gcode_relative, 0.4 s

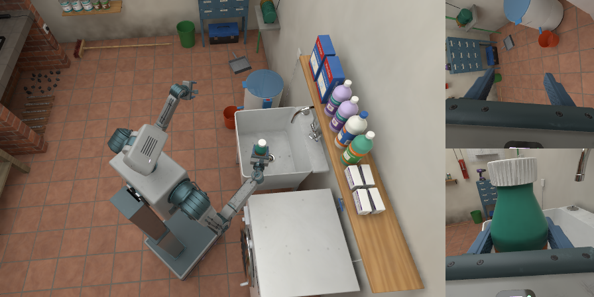R 676 -191 188, 86 51 -3, 52 -86 0, 73. L 653 349 363, 72 16 -68, -61 -33 -72, 78. Camera -91 -559 1667, 36 33 -87, 65 -76 -2

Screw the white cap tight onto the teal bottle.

T1 G91 G1 X44.7 Y85.1 Z-0.8 A0.1 B0.0 C9.7 S63.0
T2 G91 G1 X50.3 Y-90.8 Z-14.8 A-8.3 B15.4 C8.4 S78.0
